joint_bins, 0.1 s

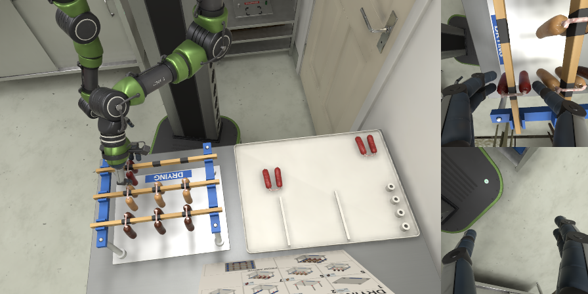R joints 38 -4 28 -2 -54 -2, 146 -273 588, 14 -10 -99, 81 -57 17, 126, tips 0 -75 146, 12 74 147, -12 74 147. L joints -34 2 101 -23 -73 -142, 473 8 968, -4 1 -100, 100 6 -4, 59, tips 0 39 145, 12 -37 146, -12 -38 147. Torso joints 782. Base. Camera 845 383 1820, -48 -13 -87, -16 98 -6

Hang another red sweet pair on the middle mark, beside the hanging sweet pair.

128 128 128 128 128 128 255 128 128 128 128 128 128 128 128 128 128 129 135 128 119 127 122 128 128 128 128 128 128 128 128 128 128 128 128 128
